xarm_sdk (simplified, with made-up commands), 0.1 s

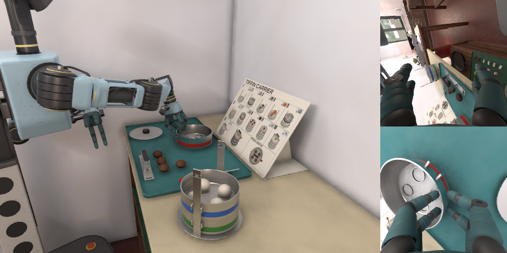R 573 -52 49, 13 -28 -95, -41 85 -31, 12, tips 19 -15 130, 19 13 130, -19 13 130, -19 -13 130. L 218 6 107, -20 -89 -42, 27 36 -89, 112, tips 19 66 131, 19 -66 131, -19 -66 131, -19 66 131. Base. Camera -61 -971 523, 56 74 -38, 79 -61 -1
right.set_servo_cartesian([573.1, -51.6, 48.6, -161.8, -0.2, -154.2])
right.set_gripper_position(89)
right.move_thumb(18.6, -14.9, 129.9)
right.move_index(18.6, 13.1, 129.5)
right.move_middle(-18.6, 12.9, 129.5)
right.move_ring(-18.6, -12.7, 129.8)
left.set_servo_cartesian([217.8, 6.1, 107.0, -115.2, 9.7, 162.8])
left.set_gripper_position(850)
left.move_thumb(18.6, 66.1, 131.0)
left.move_index(18.6, -66.1, 131.0)
left.move_middle(-18.6, -66.0, 131.1)
left.move_ring(-18.6, 66.1, 131.0)
base.move(0.0, 0.0, 0.0)

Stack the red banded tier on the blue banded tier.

right.set_servo_cartesian([572.1, -52.1, 36.9, -161.8, -0.1, -154.2])
right.set_gripper_position(43)
right.move_thumb(18.6, -16.9, 130.9)
right.move_index(18.6, 15.1, 130.5)
right.move_middle(-18.6, 14.9, 130.5)
right.move_ring(-18.6, -14.8, 130.8)
left.set_servo_cartesian([217.9, 6.2, 107.0, -115.2, 9.7, 162.8])
left.move_middle(-18.6, -66.1, 131.0)
